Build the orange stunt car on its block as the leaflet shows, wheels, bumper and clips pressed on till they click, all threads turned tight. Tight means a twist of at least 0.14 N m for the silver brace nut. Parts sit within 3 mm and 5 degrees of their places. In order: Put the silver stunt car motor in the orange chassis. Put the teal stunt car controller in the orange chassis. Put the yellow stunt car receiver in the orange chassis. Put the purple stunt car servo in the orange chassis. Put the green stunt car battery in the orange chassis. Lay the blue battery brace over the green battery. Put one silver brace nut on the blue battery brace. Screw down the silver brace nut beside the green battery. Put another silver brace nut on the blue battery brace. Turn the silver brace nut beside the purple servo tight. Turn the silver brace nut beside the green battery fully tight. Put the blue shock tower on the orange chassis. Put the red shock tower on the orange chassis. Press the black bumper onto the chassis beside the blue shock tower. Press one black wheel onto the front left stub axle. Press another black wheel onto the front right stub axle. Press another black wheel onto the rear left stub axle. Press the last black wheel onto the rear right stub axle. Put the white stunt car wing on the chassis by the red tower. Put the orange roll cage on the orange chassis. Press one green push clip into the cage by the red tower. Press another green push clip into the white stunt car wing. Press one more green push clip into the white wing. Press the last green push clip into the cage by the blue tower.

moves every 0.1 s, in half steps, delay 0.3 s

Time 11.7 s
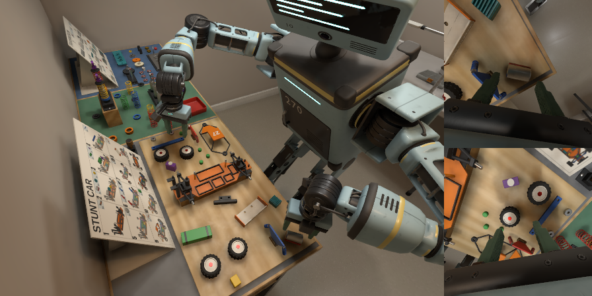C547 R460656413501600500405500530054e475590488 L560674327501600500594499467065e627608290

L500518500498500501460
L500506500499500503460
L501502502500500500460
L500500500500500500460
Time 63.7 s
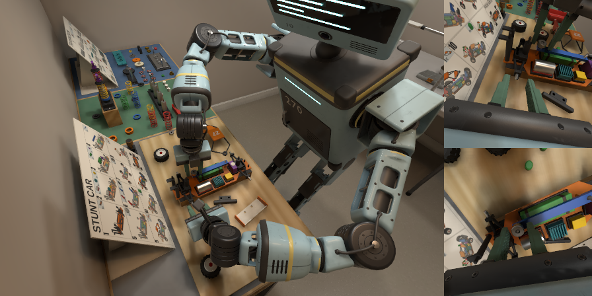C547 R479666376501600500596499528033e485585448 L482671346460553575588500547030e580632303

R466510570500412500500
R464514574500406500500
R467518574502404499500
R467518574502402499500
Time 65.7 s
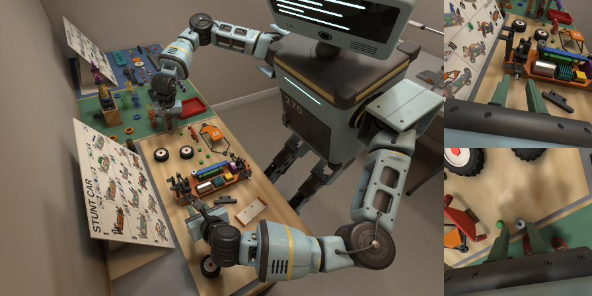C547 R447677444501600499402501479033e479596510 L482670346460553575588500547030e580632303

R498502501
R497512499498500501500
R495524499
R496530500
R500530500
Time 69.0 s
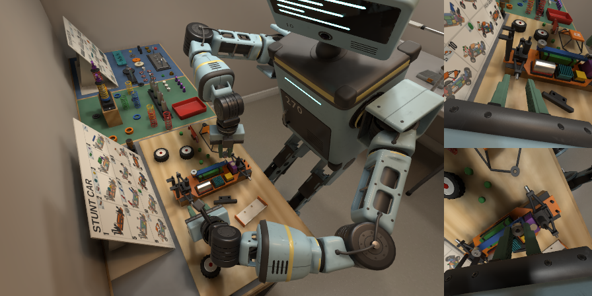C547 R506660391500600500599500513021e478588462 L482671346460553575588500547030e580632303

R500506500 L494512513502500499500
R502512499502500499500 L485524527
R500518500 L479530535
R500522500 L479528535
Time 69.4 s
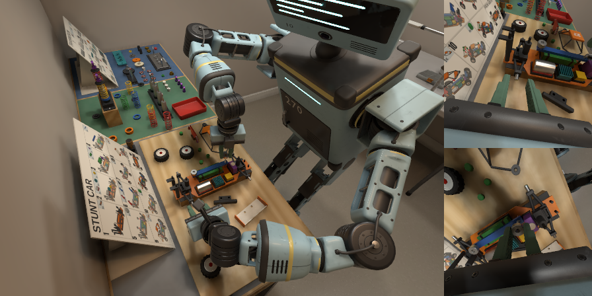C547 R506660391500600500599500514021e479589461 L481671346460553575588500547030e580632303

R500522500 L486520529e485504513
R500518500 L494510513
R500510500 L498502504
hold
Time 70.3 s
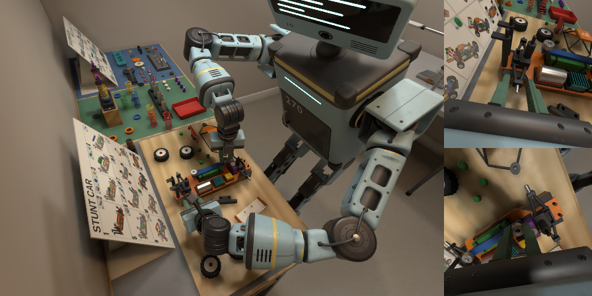C547 R506666391500600500599500514021e478592460 L477677355460553575588499547030e575636308

hold
hold
hold
R500504500500520500500
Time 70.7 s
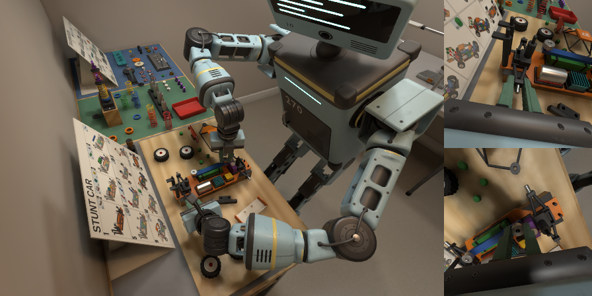C547 R506666391500600500599500514021e478592460 L477678355460553575588499547016e575636308

R500504500500556500500
R500504500500588500500e502492496
R500504500500606500500
R502504499500612500500
R502504499500614500500e502492496
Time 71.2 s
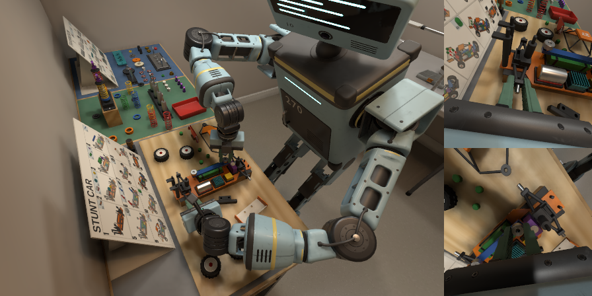C547 R506666391500600500599500486021e478592460 L477678355460553575588499547016e575636308

R502504499500614500500
R502504499500614500500
R502504499500614500500e504486495
R502504499500616500500
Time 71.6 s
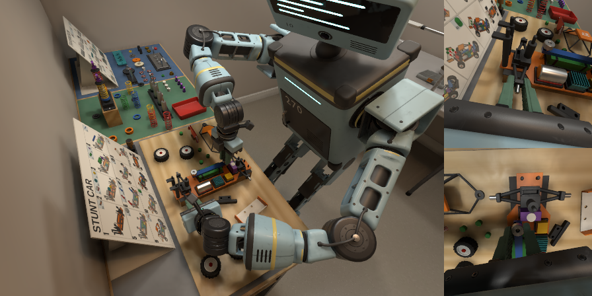C547 R506666391501600500556500417021e479590460 L477678355461553575588499547016e575636308

R502504499500616500500
R502504499500614500500e507484492
R501504497500614500500
R501504497500614500500
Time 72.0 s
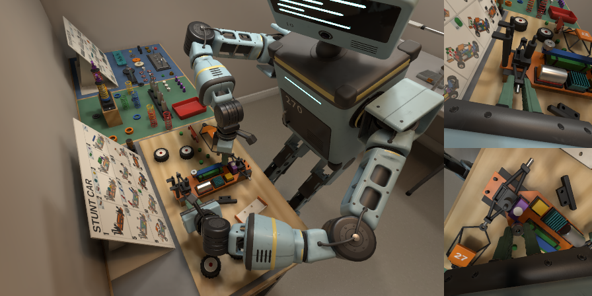C547 R506666391501600500473500404021e479587459 L477678355461553575588499547016e575636308

R501504497500614500500
R501504497500616500500e505486493
R500504496498616501500
R500504496498614501500
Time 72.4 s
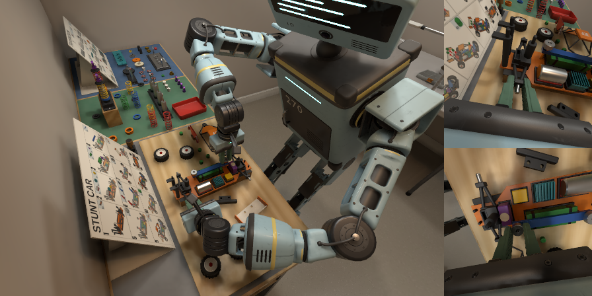C547 R506666391500600500410501457021e480584459 L477678355461553575588499547016e575636308

R498504497498614501500e509480492
R498504497498616501500
R498504497500616500500
R498504497500614500500e512478489
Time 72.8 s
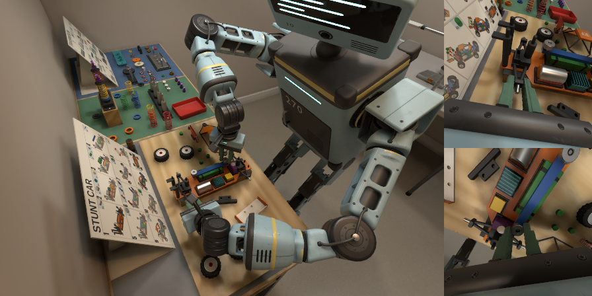C547 R507666391500600500409500541021e482581458 L477678355461553575588499547016e575636308

R496504498499614503500
R496504498499616503500
R497504499500614500500
R497504499500614500500e519474485
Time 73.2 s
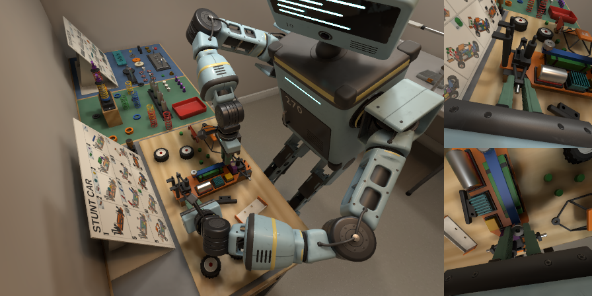C547 R507666391501600500472500596021e484576456 L477678354461553575588499547016e575636308

R497504499500602500500
R498504501501580502500
R498504501501550502512
R498504501500522500500
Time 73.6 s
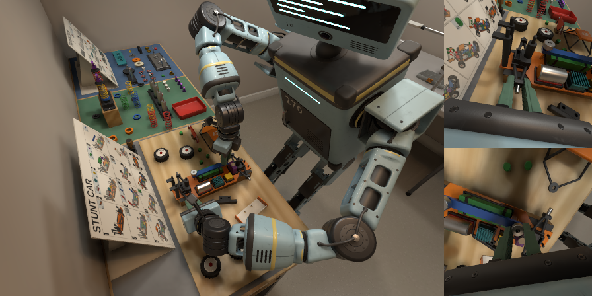C547 R507666390501600500546500589021e487571454 L477678354461553575588499547016e575636308

hold
hold
R500496500500490500500
R501490502500470500500
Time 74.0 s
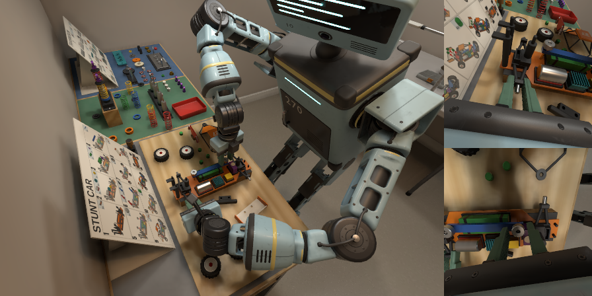C547 R506667390500600500577500564033e489568452 L477678355461553575588499547016e575636308

R499492503500442500500
R501496502500412500500
R500500500500392500500
R500500500500386500500
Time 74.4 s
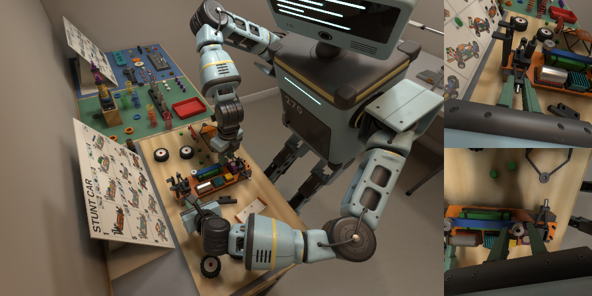C547 R506665391500600500566500575033e489569453 L477678355461553575588499547016e575636308

R500500500500386500500e488522507
R500500500500384500500
R500500500500384500500
R501502502500386500500
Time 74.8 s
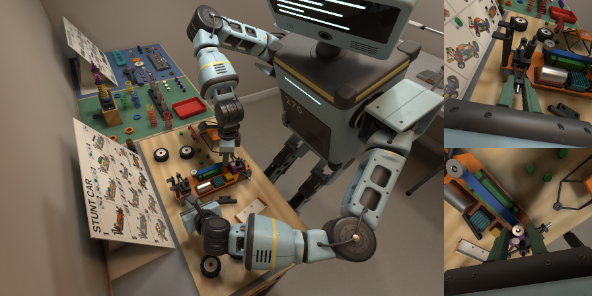C547 R506665391500600500491500600033e485574456 L477678355461553575588499547016e575636308

R500500500500386500500e492516507
R500500500500384500500
R500500500500384500500
R500500500500384500500e493514504
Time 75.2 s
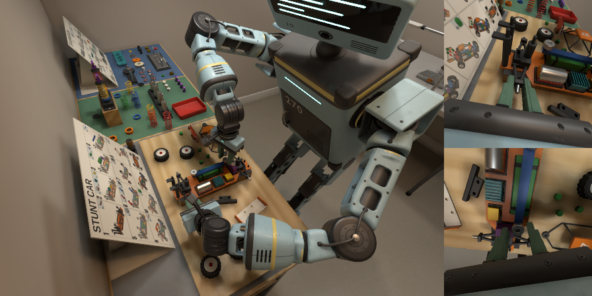C547 R506665391500600500418500557033e482579457 L477678355461553575588499547016e575636308

R500502500500384500500
R500500500500386500500
R501502502502386499500e495516503
R500500500500384500500
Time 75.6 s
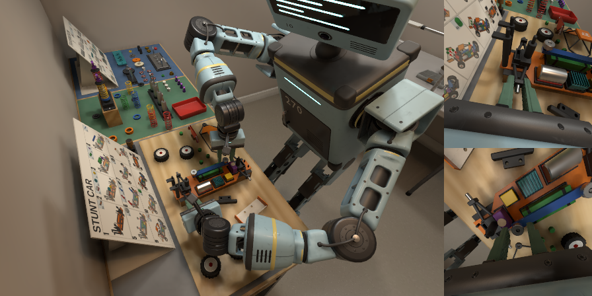C547 R506665391500600500404500472033e481583458 L477678355461553575588499547016e575636308

R500500500500384500500
R500500500500386500500e498508501
R500500500500386500500
R500500500502384499500
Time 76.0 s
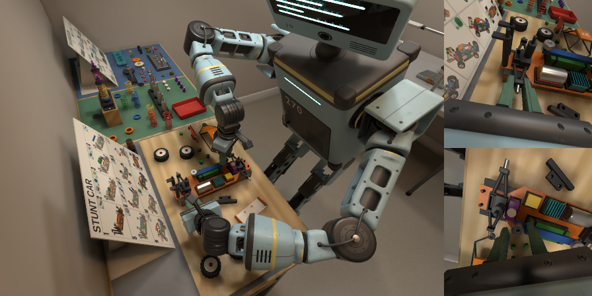C547 R506665391500600500460500408033e480586459 L477678355461553575588499547016e575636308

R501502502502384499500
R500500500500384500500e498508501
R500500500500384500500
R500502500500384500500
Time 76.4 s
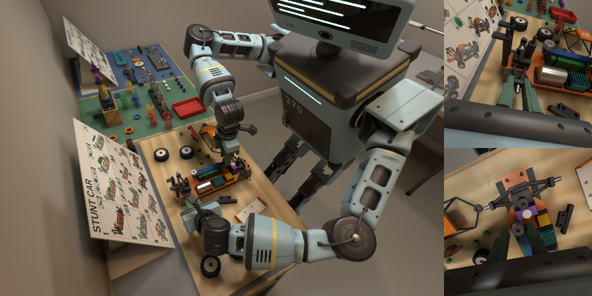C547 R506665391500600500545500411033e479589460 L477678355461553575588499547016e575636308

R500504500500388500500e498508501
R500506500500392500500
R500506500500418500500
R500502500500462500500
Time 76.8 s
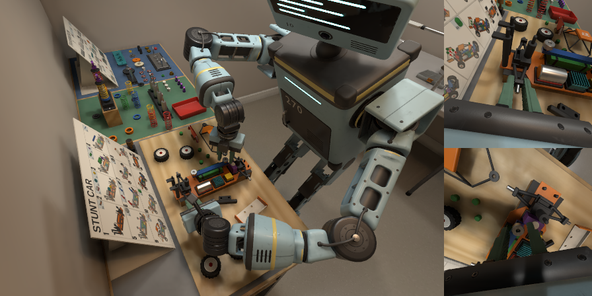C547 R506666391500600500597500477033e478592460 L477678355461553575588499547016e575636308

R500500500
hold
hold
R500500500500500500467
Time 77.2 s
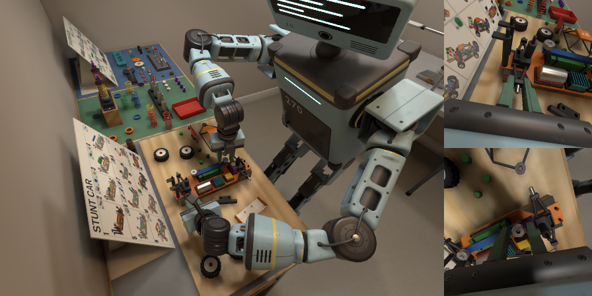C547 R506666391500600500597500525033e478593460 L477678355461553575588499547016e575636308

hold
hold
hold
R500500500500522500500
R500500500500558500500
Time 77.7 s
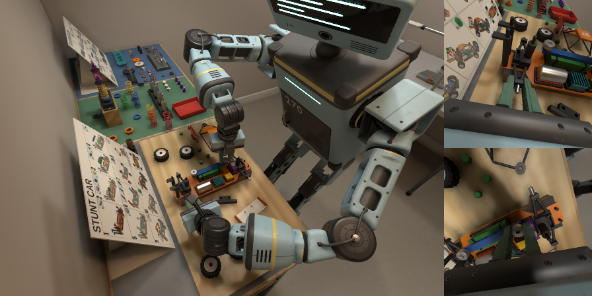C547 R506666391500600500597500525021e478593460 L477678355461553575588499547016e575636308

R500500500500588500500e502490496
R500500500500606500500
R500500500500614500500
R500500500501614502500e502488499
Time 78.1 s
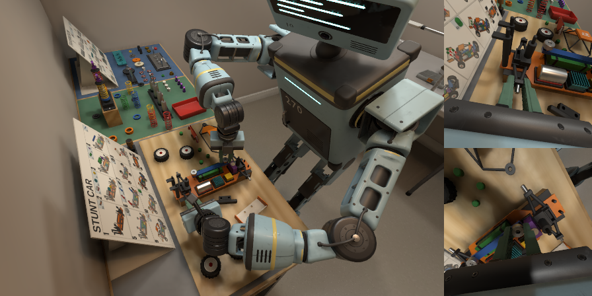C547 R506666391500600500600500495020e478593460 L477678355461553575588499547016e575636308

R500500500501614502500
R500500500501616502500
R500500500501616502500e504486495
R500500500501614502500
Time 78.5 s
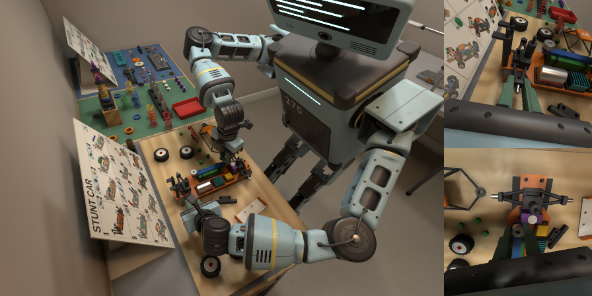C547 R506667391500600500562500422020e478591460 L477678355461553575588499547016e575636308

R500500500501614502500
R500500500500616500500e504488495
R500500500498616501500
R500500500499616503500e507484492
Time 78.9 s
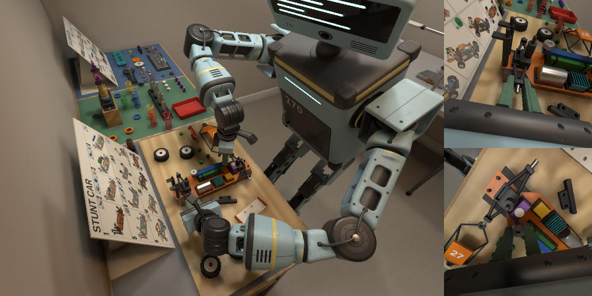C547 R506667391500600501490501400020e479589459 L477678355461553575588499547016e575636308

R500500500501616502500
R500500500498616501500e506484494
R500500500498616501500
R500500500498614501500
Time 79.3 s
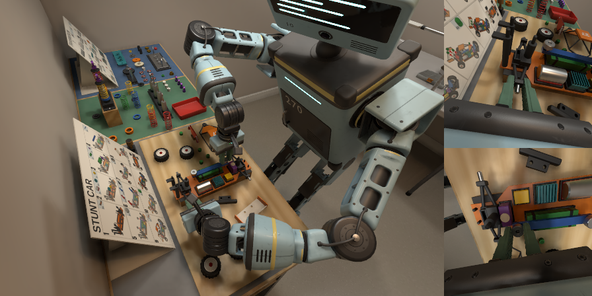C547 R506667391500600501411500453020e480586458 L477678355461553575588499547016e575636308

R500500500501614502500e509480492
R500500500501616502500
R500500500501616502500
R500500500501614502500
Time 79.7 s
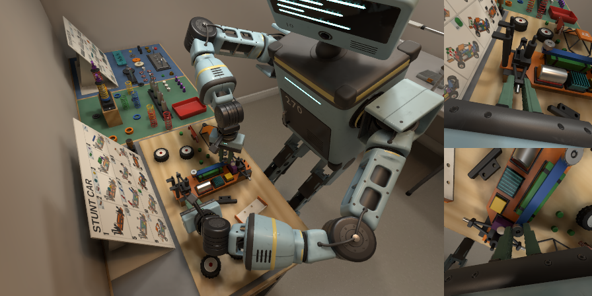C547 R506667391501600501408500538020e481583458 L477678355461553575588499547016e575636308

R500500500501616502500e511476491
R500500500501616502500
R500500500501614502500
R500500500501614502500e515474489
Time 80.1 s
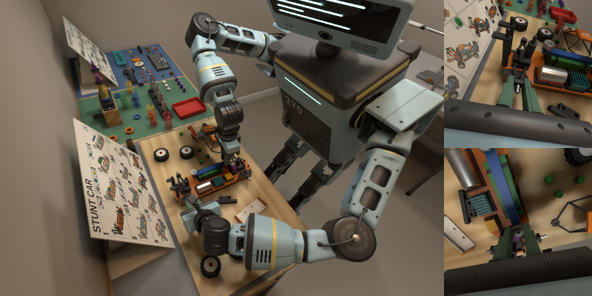C547 R507667391501600501471500596020e482579457 L477678355461553575588499547016e575636308

R500500500501604502500
R500500500501580502500
R500500500500550500512
R500500500500520500500
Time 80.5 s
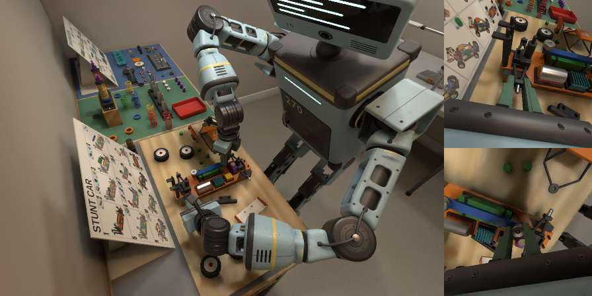C547 R506667391501600500554499584020e485574455 L477678355461553575588499547016e575636308

hold
hold
R500496500500490500500
R500490500500472500500
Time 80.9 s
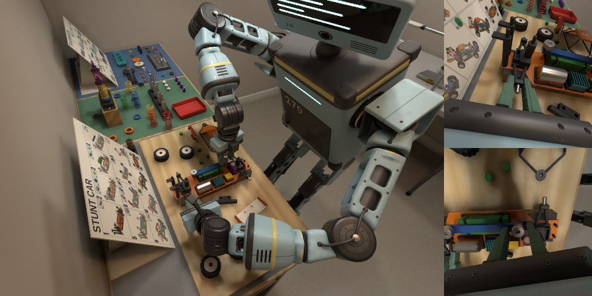C547 R506667391500600501577499564032e487572454 L477678355461553575588499547016e575636308

R502490499500442500500
R500496500500410500500
R500500500500392500500
R500500500500386500500e490520506
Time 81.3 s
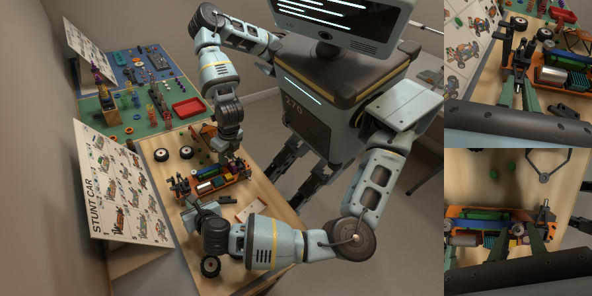C547 R507665391500600501566499575032e486572454 L477678355461553575588499547016e575636308

R500500500500384500500
R500500500500384500500
R500502500500386500500
R500500500500386500500e495514503
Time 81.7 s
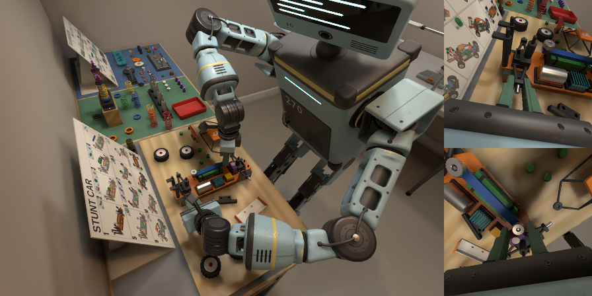C547 R507665391500600501502499600032e484576456 L477678355461553575588499547016e575636308

R500500500500386500500
R500500500500386500500
R500500500502384499500
R500500500502384499500
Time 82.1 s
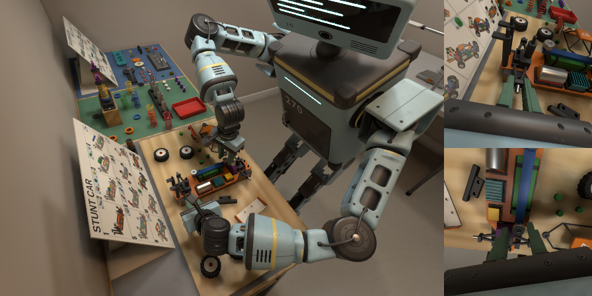C547 R507665391500600500424500565032e482580457 L477678355461553575588499547016e575636308

R500500500500384500500e496510505
R500500500500384500500
R500500500500386500500
R500502500502386499500
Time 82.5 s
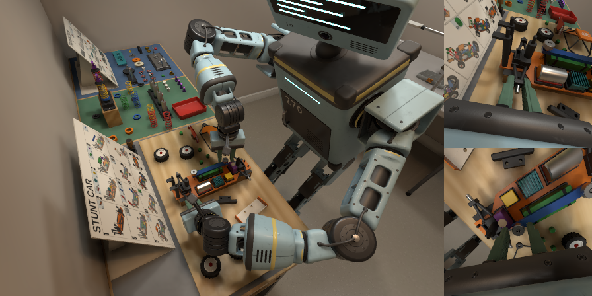C547 R507665391500600501404500473032e480585458 L477678355461553575588499547016e575636308

R498500501502386499500e497512502
R500500500499384498500
R500500500499384498500e498508504
R500500500500386500500
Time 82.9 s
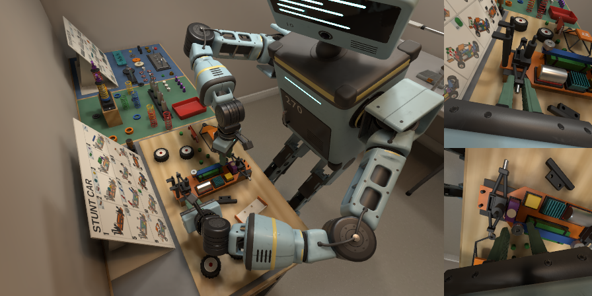C547 R507665391500600501459501409032e479588459 L477678355461553575588499547016e575636308

R500500500500386500500
R501500502502384499500
R500500500500384500500e498506501
R500502500500386500500
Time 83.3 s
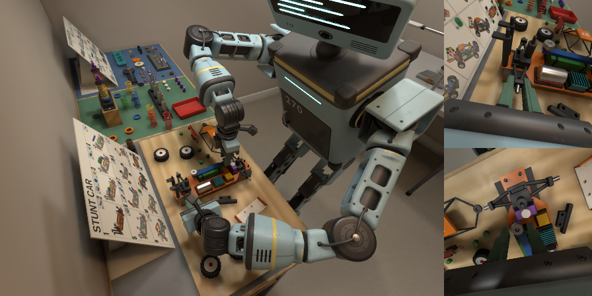C547 R506665391500600500544500410032e479590460 L477678355461553575588499547016e575636308

R500504500500388500500
R500506500500392500500
R500508500500420500500e501504497
R500502500500462500500
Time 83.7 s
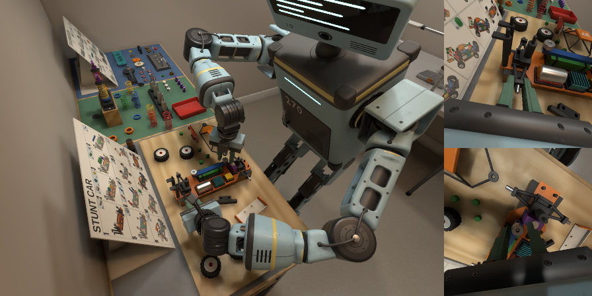C547 R507666391500600500597500476032e478592460 L477678355461553575588499547016e575636308

hold
hold
R500500500501502502468
hold
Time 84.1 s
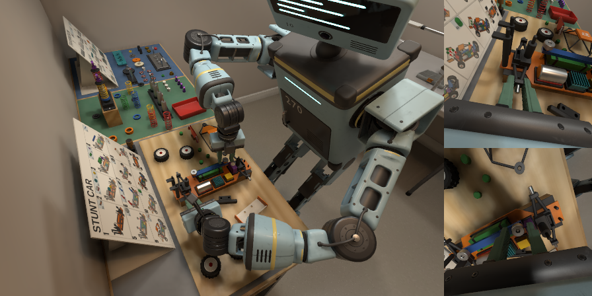C547 R507666391500600500597500524032e478594460 L477678355461553575588499547016e575636308

R500500500500500500500
hold
R500500500500506500500
R500500500500538500500
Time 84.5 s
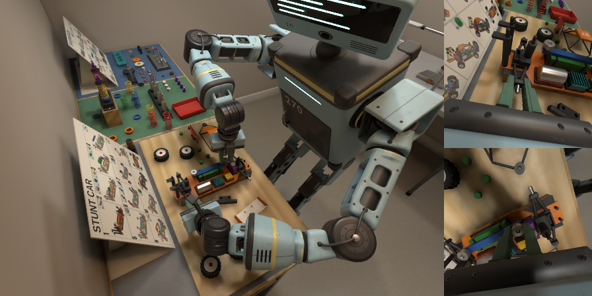C547 R507666391500600501597500523021e478593460 L477678355461553575588499547016e575636308

R500500500500576500500
R500500500500600500500
R500502500498610501500e502490499
R500502500498614501500
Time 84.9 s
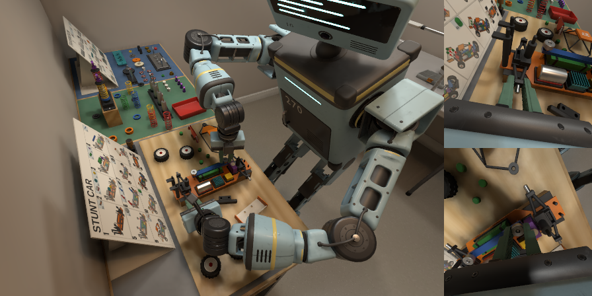C547 R506666391500600501600500503021e478593460 L477678355461553575588499547016e575636308

R502502499498614501500
R502502499500614500500e502490496
R502502499500614500500
R502502499498616501500
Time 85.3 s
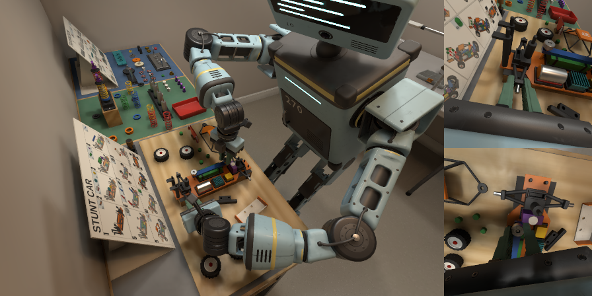C547 R506666391500600500577500436021e478592460 L477678355461553575588499547016e575636308

R502502499498616501500e504486495
R502502499498614501500
R502502499498614501500
R501502497498616501500
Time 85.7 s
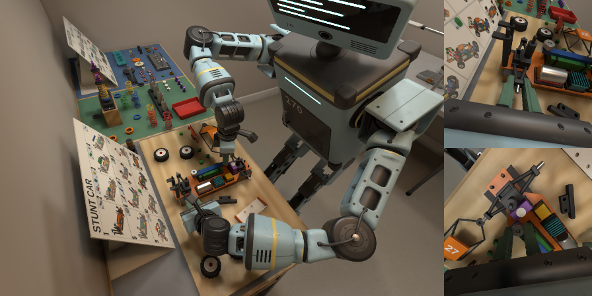C547 R506666391500600500500500400021e479590460 L477678355461553575588499547016e575636308

R501502497498616501500e504486495
R501502497498616501500
R501502497498614501500
R499502498498614501500e506484494
